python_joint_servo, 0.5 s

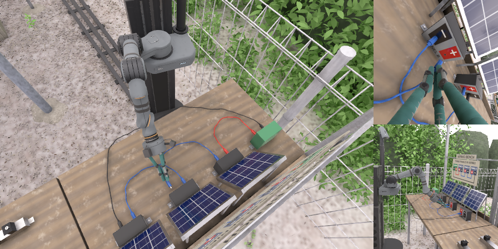R joints 72 -67 59 105 -3 -42 88, 700 -171 53, 78 5 -62, 57 34 75, 9. Torso joints 796. Base. Camera 964 -211 1093, -43 20 -88, 34 94 4
arm.servo_j([1.265, -1.162, 1.033, 1.827, -0.045, -0.726, 1.540])
arm.gripper.move(0.009)
torso.move(0.796)
base.move(0.000, 0.000, 0.000)

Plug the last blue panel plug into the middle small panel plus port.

arm.servo_j([1.211, -1.106, 1.050, 1.753, -0.122, -0.664, 1.564])
arm.gripper.move(0.000)
